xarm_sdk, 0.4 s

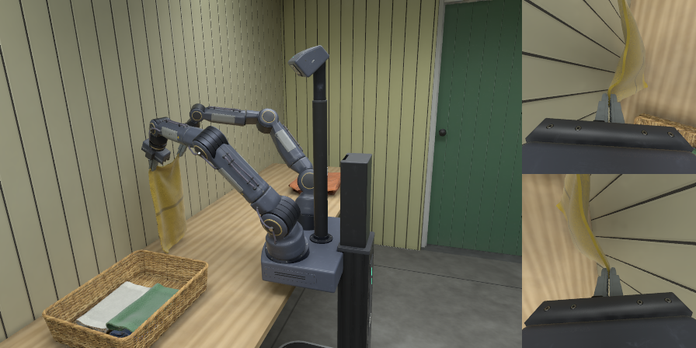R 676 -132 1237, 53 0 -85, 85 0 53, 2. L 675 77 1225, 51 -26 -82, -85 1 -53, 3. Base. Camera -350 1312 1612, 38 -88 -28, -92 -38 -5
right.set_servo_cartesian([675.6, -131.6, 1236.9, 148.2, 0.0, 89.9])
right.set_gripper_position(19)
left.set_servo_cartesian([675.0, 77.0, 1224.9, -147.0, -12.4, -98.3])
left.set_gripper_position(23)
base.move(0.0, 0.0, 0.0)

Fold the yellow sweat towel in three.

right.set_servo_cartesian([669.3, -131.1, 1238.4, 148.4, 0.1, 89.9])
right.set_gripper_position(0)
left.set_servo_cartesian([668.9, 77.0, 1226.4, -147.4, -12.5, -98.2])
left.set_gripper_position(25)
base.move(-0.2, 0.1, 0.0)
